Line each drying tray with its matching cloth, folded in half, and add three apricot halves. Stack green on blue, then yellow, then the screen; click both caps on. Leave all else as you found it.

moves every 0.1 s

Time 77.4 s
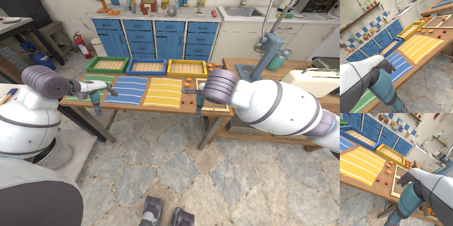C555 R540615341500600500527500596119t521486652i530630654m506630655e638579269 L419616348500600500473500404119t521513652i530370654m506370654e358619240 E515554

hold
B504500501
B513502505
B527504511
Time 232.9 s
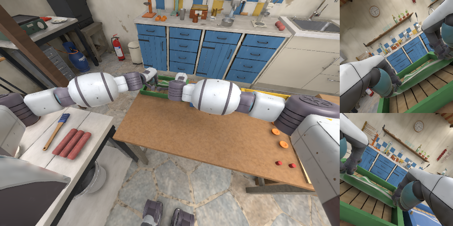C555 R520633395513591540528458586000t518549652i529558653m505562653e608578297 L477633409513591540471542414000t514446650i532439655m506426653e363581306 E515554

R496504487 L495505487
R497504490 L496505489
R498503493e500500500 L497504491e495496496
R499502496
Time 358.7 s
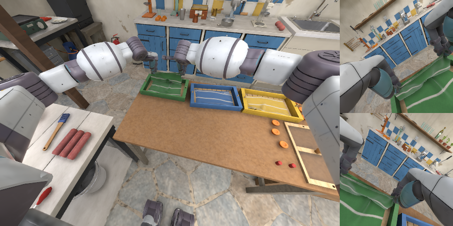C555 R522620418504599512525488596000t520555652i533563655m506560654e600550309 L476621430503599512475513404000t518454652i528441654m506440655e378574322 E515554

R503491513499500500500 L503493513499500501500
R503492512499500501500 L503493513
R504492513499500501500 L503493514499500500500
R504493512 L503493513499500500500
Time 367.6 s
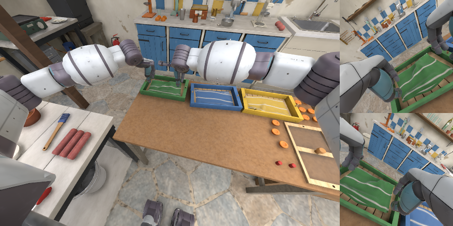C555 R517622396499600501525500597022t522537653i530579654m506580655e606549306 L470622408500600501475501403022t521463653i530421655m506420655e368571316 E515554

R499496500
L500498501
R500500500
hold
hold
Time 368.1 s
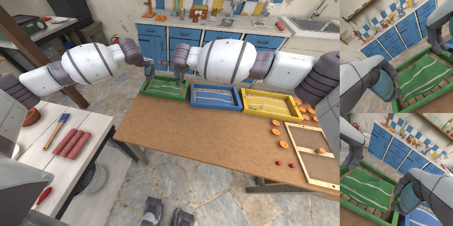C555 R516621395499600500525500597022t522537653i530579654m506580655e606549306 L470622408500600501475500403022t521463653i530421655m506420655e368570316 E515554

hold
hold
B500497500
B500493500
B500487500
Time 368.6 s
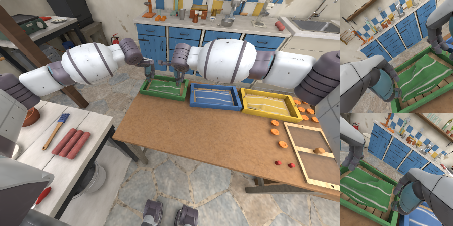C555 R517622395500600500525500597022t522537653i530579654m506580655e607549306 L470622408500600500475500403022t521463653i530421655m506420655e368570316 E515554

B500481500
L502500499500500500500 B500475500
B500471500
B500467500
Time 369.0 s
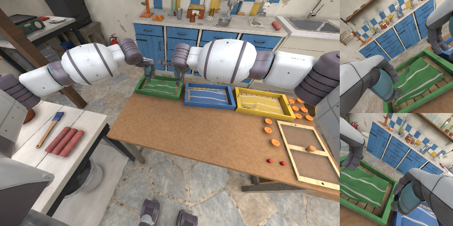C555 R517622395499600500525500597022t522537653i530579654m506580655e605549306 L470622408500600500475500403022t521463653i530421655m506420655e366570316 E515554

B500464500
B500462500
B500461500
B500460500
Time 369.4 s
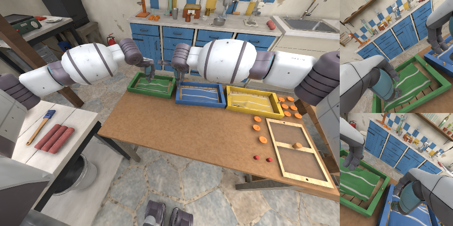C555 R516622396499600500525500597022t522537653i530579654m506580655e604549306 L470622408500600500475500403022t521463653i530421655m506420655e366570316 E515554

B500460501
B500462501
B500464500
B500467500
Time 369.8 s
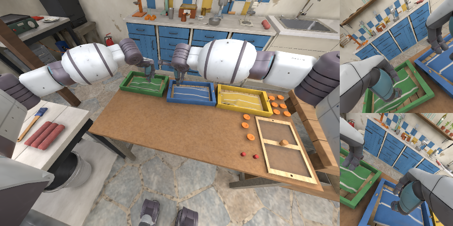C555 R516622396499600501525500597022t522537653i530579654m506580655e605549306 L470622408500600501475500403022t521463653i530421655m506420655e366570316 E515554

B500471500
B500475500
B500480500
B500485500
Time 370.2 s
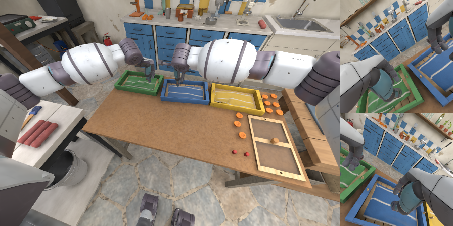C555 R516621396499600501525500597022t522537653i530579654m506580655e605549306 L470622408500600501475500403022t521463653i530421655m506420655e367570316 E515554

B500491500
hold
hold
hold
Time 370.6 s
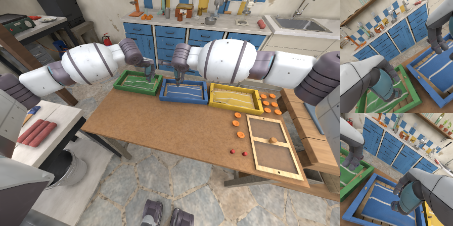C555 R516622395499600500525500597022t522537653i530579654m506580655e607549306 L470622408500600500475500403022t521463653i530421655m506420655e368570316 E515554

hold
hold
hold
hold
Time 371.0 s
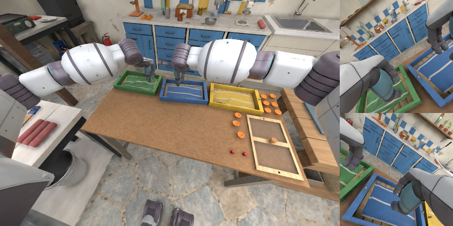C555 R516622396499600500525500597022t522537653i530579654m506580655e606549306 L470622408500600500475500403022t521463653i530421655m506420655e368570316 E515554

hold
hold
E488498
E461494
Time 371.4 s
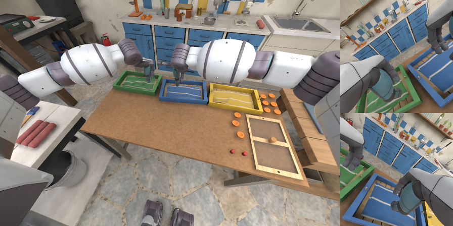C555 R514622396499600500524500597022t522537653i530579654m506580655e605549307 L467622407500600500477500403022t521463653i530421655m506420655e367570314 E514554

E429488
E406484
E404484
E426488
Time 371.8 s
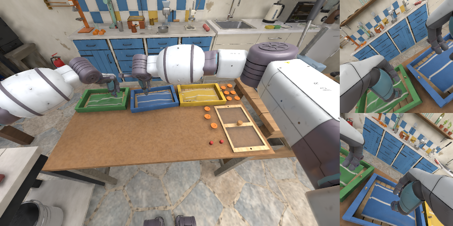C552 R457623390499600500489500599022t522537653i530579654m506580655e573550338 L409623385500600500511500401022t521463653i530421655m506420655e346571262 E494551

hold
hold
hold
hold
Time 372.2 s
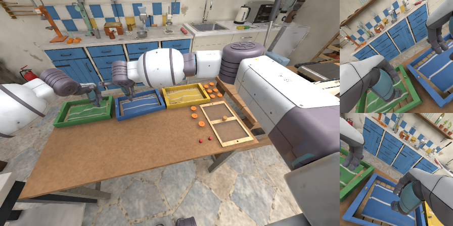C551 R440623384499600500479500598022t522537653i530579654m506580655e561550345 L393623374500600500522500402022t521463653i530421655m506420655e344571246 E488550

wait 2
Ri500501500 Lt500501500i500499500
R503500501t500496500i500504500m500504500 L502500500t500504500i500496500m500496500
R507500502t500492500i500507500m500507500 L506500499500502500500t500508500i500493500m500493500
R517499505500502500500t500490500i500510500m500510500 L517499497500504500500t500510500i500490500m500490500
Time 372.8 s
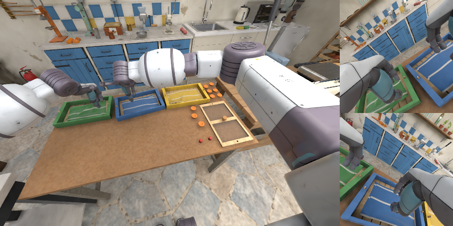C551 R442623384499600500479500598033t521531653i530585654m506585655e562550344 L395623374500600501520501402033t521469653i530415655m506415655e344571246 E488550

R528498508500503500500t500489500i500511500m500511500 L528499495500507500500t500511500i500489500m500489500
R540498512500504500500e534497497 L540498493500510500500t500510500i500490500m500490500
R547498514500504500500e539494496 L547498492500511500500
R550497516500504500500e542493494 L551497492500512500500
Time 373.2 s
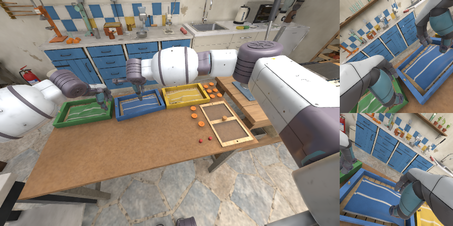C551 R458622389499600501484499599051t521522653i530594655m505594655e574549343 L410623371500600501507501400055t521480653i530404655m506404655e345573248 E488550

R551498515499504500500e543497492 L550498492499513500500
R551497516499504500500e541496491 L550497492499513500500
R551498515500505499500e540496490 L550499491499512499500
R551497516500505499500e538495489 L551499491500512499500
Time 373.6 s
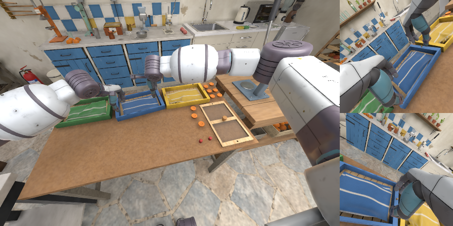C551 R478621395500600500490499600052t521522653i530594655m505594655e591548340 L430622367500600500490500401056t521480653i530404655m506403655e349575255 E488550

R550496515500505500500e538496487 L550497491500513499500
R551497516500504500500e537496486 L550497491500513500500
R551498515500504500500e536496485 L550498492500512500500
R551498515500504499500e534497485 L551499492500512500500
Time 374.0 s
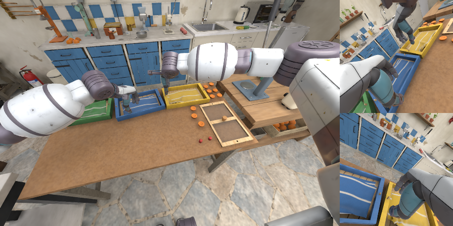C551 R498620401499600500496500600052t521522653i530594655m505594655e606546334 L451621363499600501473500404056t521480653i530404655m506403655e354578263 E488550

R550497515500505500500e533497484 L550497492500513499500
R550498515499505500500e532498483 L550497491499513499500
R551497515500505500500e530496483 L550497491499512500500
R551497515500504499500e528497483 L551499491500512500500
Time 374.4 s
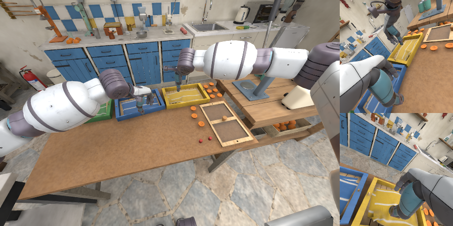C551 R519619407500600500503500600052t521522653i530594655m505594655e619545327 L471620360499600500456500410056t521480653i530404655m506403655e362580273 E488550

R551499515500504499500e528498482 L550500491500513500500
R550499516500505500500e526498482 L550499492500513499500
R550502515500506500500e522499484 L550502493499512499500
R549505515500506500500e521501484 L551506493500512499500
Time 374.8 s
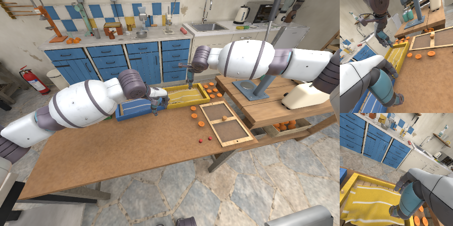C551 R539619413500600500509500600052t521522653i530594655m505594655e629544320 L491620356500600500441500419056t521480653i530404655m506403655e372583283 E488550

R548508515500506500500e519502485 L551508493500512500500
R548510516500507500500e517503486 L552509493500512500500
R548509516500507500500e515503487 L552509494500512500500
R548510515500507499500e513503488 L552510494500513499500
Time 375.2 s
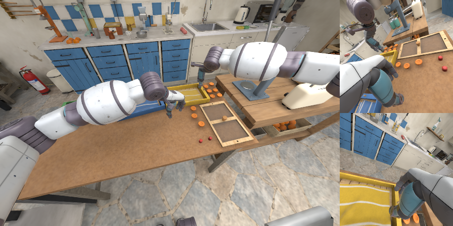C551 R558623419500600499519501598052t521522653i530594655m505594655e636545314 L512624353499600500428499430056t521480653i530404655m506403655e385586293 E488550

R548510515501507499500e512502489 L551511493500512499500
R548511515501507500500e510502491 L551510493500512499500
R549510515501507500500 L551510493500512500500
R548509515500507500500 L551509494500512500500e539502519
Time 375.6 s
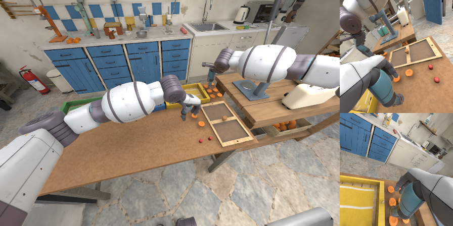C551 R577627424500600500528500596052t521522653i530594655m505594655e640546310 L532628350499600500418499443056t521480653i530404655m506403655e400588301 E488550

R547509515500507500500 L550510494500512499500e538502517
R541509513500506500500 L544508495501511499500
R533508510501505499500 L535507495501509499500
R521504507501503499500 L523504497
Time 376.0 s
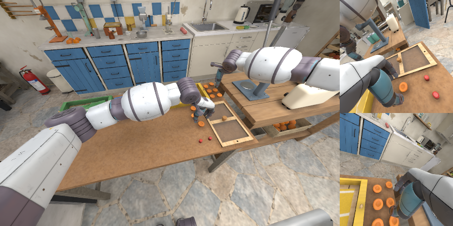C551 R593630429500600500536500593052t521522653i530594655m505594655e642548308 L549631348500600500410500456056t521480653i530404655m506403655e414589307 E488550

R511501504 L512502498500503499500
R503500501
hold
R500500500500501500500
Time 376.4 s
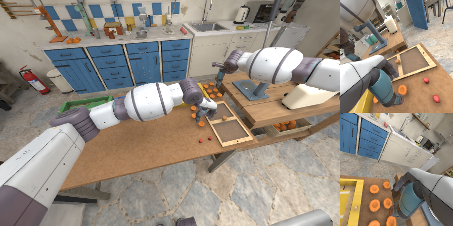C551 R595630430500600500536500593052t521522653i530594655m505594655e643548308 L551632348500600500410500457056t521480653i530404655m506403655e417590308 E488550

hold
hold
R500503500 L501503500
R499506500 L501506499
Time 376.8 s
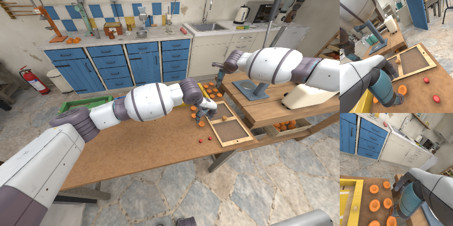C551 R595631430500600500537500593052t521522653i530594655m505594655e643548308 L551632348500600500410500457056t521480653i530404655m506403655e417590308 E488550

R499513501 L502512499
R499518502500499500500 L502515499500499501500
R499522502e494505506 L503518499
R498520502 L503518499
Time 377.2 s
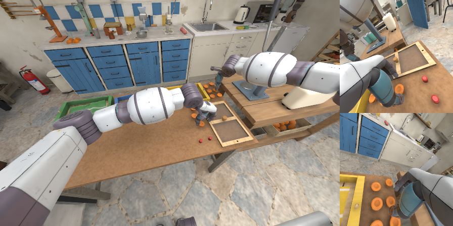C551 R594638431500600500536500593052t521522653i530594655m505594655e641550309 L552638348499600500410499456056t521480653i530404655m506403655e418593307 E488550

R498517502 L501517499
R500515500 L500515499
R501514500 L500514500
R500513500 L500513500
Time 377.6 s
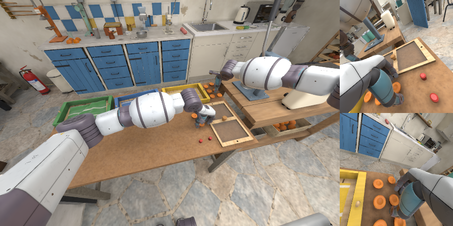C551 R594644431500600500536500593052t521522653i530594655m506594655e640553310 L552645348499600500410499456056t521480653i530404655m506403655e419596305 E488550

R500510500 L500510500
R500506500 L500505500
R500503500 L500502500
L500501500
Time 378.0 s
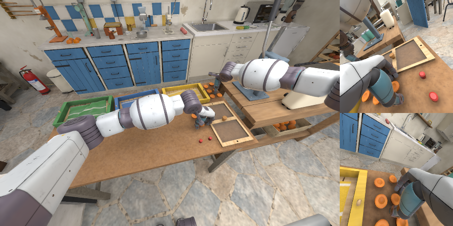C551 R594647431500600500536500593052t521522653i530594655m506594655e639554310 L552647348499600500410500456056t521480653i530404655m506403655e419598304 E488550

hold
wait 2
Rt500505500i500497500m500496500 Lt500496500i500503500m500504500
Rt500506500i500495500m500495500 Lt500494500i500505500m500506500
Rt500506500m500495500 Li500505500m500506500
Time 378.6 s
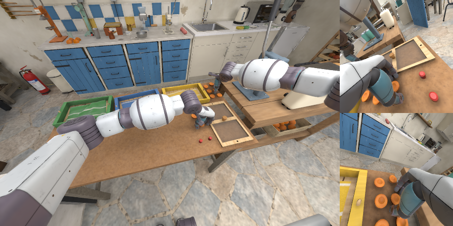C551 R594647431500600500536500593045t521526653i530591654m506591655e639554310 L552647348499600500410500456050t521477653i530406655m506407655e419598304 E488550

Rt500504500i500495500m500495500 Lt500496500i500505500m500506500
Rt500504500i500495500m500495500 Lt500497500i500505500m500506500
Rt500504500i500495500m500495500 Lt500497500i500505500m500506500
Rt500504500i500495500m500495500 Lt500496500i500505500m500506500
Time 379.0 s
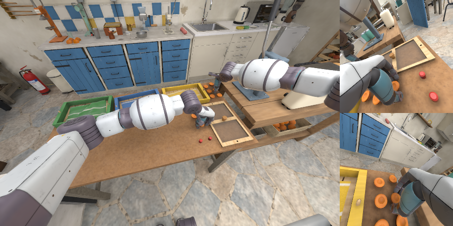C551 R594647431500600500536500593034t522530653i530586655m506585655e639554310 L552647347499600500410500456039t521473653i530413655m506415655e419598304 E488550

R500500500t500499500i500501500m500495500 Lt500496500i500505500m500506500
Ri500501500m500495500 Lt500496500i500505500m500506499
Rt500504499i500497499m500500499 Lt500501500i500505500m500501499
Rt500507499 Li500505500
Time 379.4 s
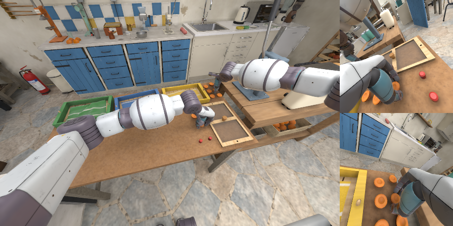C551 R594647431500600500536500593033t522530653i530585655m506581655e639554310 L552647348499600500410500456032t522471653i530419655m505418655e419598304 E488550

Li500505500
Rt500504499m500499500 Li500505500
Li500505500
Li500503500
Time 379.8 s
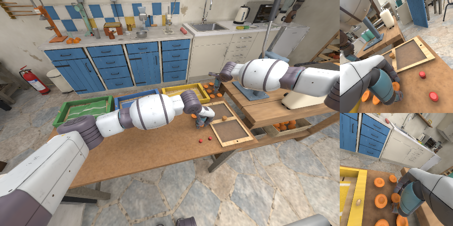C551 R594647431500600500536500593031t521532653i530584654m506583654e639554310 L552647348499600500410500456031t522473653i530425655m506418654e419598304 E488550

Lt500494499i500502499m500501500
Li500501499
Lt500494499
Li500502499m500502499
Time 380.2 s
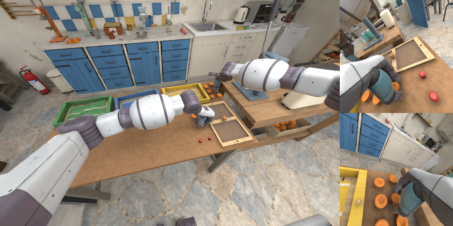C551 R594647431500600500536500593031t521532653i530584654m506583654e639554310 L552647347499600500410500456028t522470653i530425654m505418655e419598304 E488550

hold
hold
Li500502500
hold
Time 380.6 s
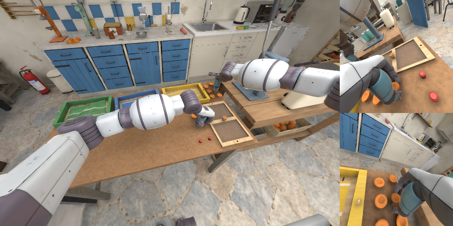C551 R594647431500600500536500593031t521532653i530584654m506583654e639554310 L552647347499600500410500456028t522470653i530425654m505419654e419598304 E488550

hold
hold
hold
R500498500 L500498500
R500496500 L500496500
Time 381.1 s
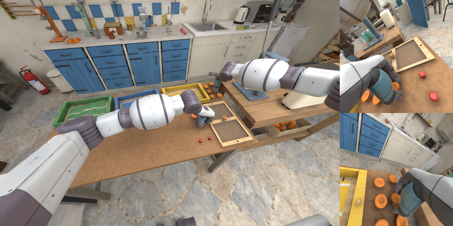C551 R594646431500600500536500593031t521532653i530584654m506583654e639554310 L552646347499600500410500456027t522470653i530426655m505419654e419598304 E488550

R500490500 L500490500e499492504
R500486500 L500485500
R500481500 L500480500
R499479499 L499479500
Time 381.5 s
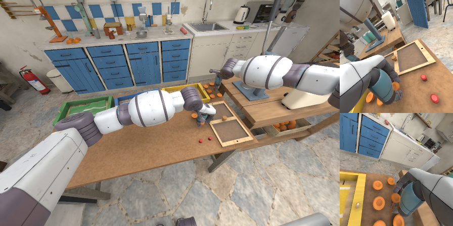C551 R594641431500600500536500593031t521532653i530584654m506583654e640552310 L552640347500600500410500456027t522470653i530426655m505419654e419594306 E488550

R495478498e502489500 L494479501
R491479497 L487480502499499500500
R484481496500499500500 L479481503499498500500
R478481495 L473481503500498500500
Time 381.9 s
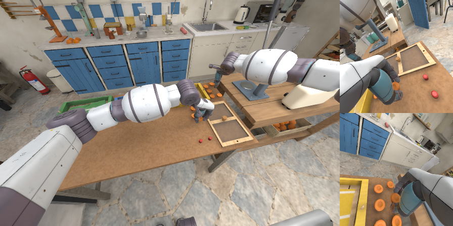C551 R590632430500600500535500594031t521532653i530584654m506583654e641549309 L546632348500600500411500455027t522470653i530426655m505419654e415591306 E488550

R475482494500498500500t501503500 L469482504500498500500e472488494
R474482493 L467483503500497500500e472487493
R473484492499498500500 L465484505500496500500e471488491
R470487492499497500500 L462487504499496500500e469491488
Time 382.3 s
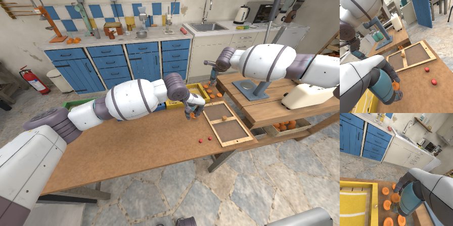C551 R579626427500600500533500594031t522532653i530584654m506582654e640547311 L533626350500600500413500451027t522470653i530426655m505419654e403586304 E488550

R465493491499496500500 L456492506499494500500e466494484
R462496490500495500500 L451497506500492500500e463496480
R458499489500494500500 L448500506500491500500e461497476
R458499489500494500500 L447500506500490501500e462496475
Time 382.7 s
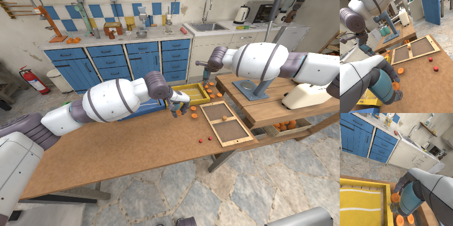C551 R564624423500600500526500597031t522532653i530584654m506582654e636546314 L513624352500600500419500442027t522470653i530426655m505419654e388584296 E488550

R457499488500494500500 L447500506499490501500e464495474
R458500488500494500500 L447500506499490500500e465495472
R458500489499494500500 L446500507500491500500e465494471
R458500489499495501500 L446500506500490501500e467493471
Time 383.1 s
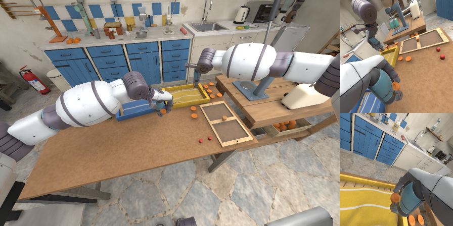C551 R547624418500600500518500598031t522532653i530584654m506582654e631546319 L492624355500600500427500431027t522470653i530426655m505419654e374582285 E488550

R458500488500495501500 L446501507500490501500e469493471
R458500489500494500500 L447500506500490500500e471492470
R458501488500494500500 L447501506500491500500e473492470
R458500489500494500500 L447500506500491500500e475491470
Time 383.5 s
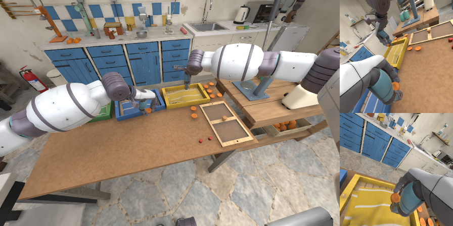C551 R530624414500600500511500599031t522532653i530584654m506582654e624547324 L470624358500600500437500422027t522470653i530426655m505419654e362580273 E488550

R458500488500494500500 L446500507500490501500e477491471
R458500489500494500500 L446500507500490501500e478491471
R458501488500494500500 L446501506500490501500e480491472
R458500489500495500500 L446501506500490500500e481491472
